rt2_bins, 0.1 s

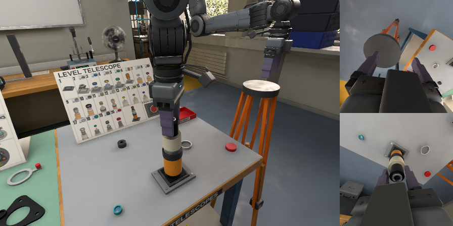R 398 -294 1032, 0 0 -100, -43 90 0, 46. L 488 184 1078, 0 0 -100, 0 -100 0, 94. Base. Camera 653 -563 1272, -61 63 -48, 74 68 -4

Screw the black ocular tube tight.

0 128 128 128 128 128 128 131 128 128 128 128 128 128 0 128 128 128
